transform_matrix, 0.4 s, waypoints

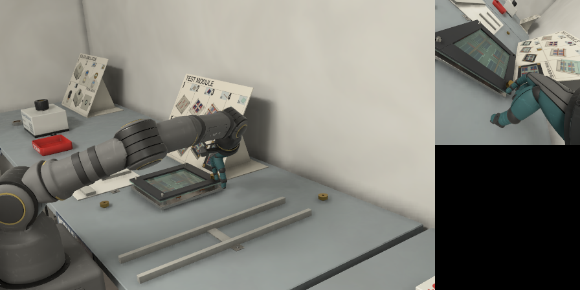R 595 114 52, 0 1 -100, 27 96 1, 36, tips 12 5 104, 12 70 105, 5 36 62. Base. Camera -78 -994 565, 50 81 -30, 84 -54 -8
matrix: -0.964 0.266 0.002 0.595 0.266 0.964 0.005 0.114 -0.001 0.006 -1.000 0.052; gripper: 0.036; thumb: 0.012 0.005 0.104; index: 0.012 0.070 0.105; middle: 0.005 0.036 0.062
base: 0.000 0.000 0.000

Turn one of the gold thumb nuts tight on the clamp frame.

matrix: -0.965 0.262 -0.001 0.591 0.262 0.965 -0.003 0.139 0.000 -0.003 -1.000 0.051; index: 0.013 0.073 0.106
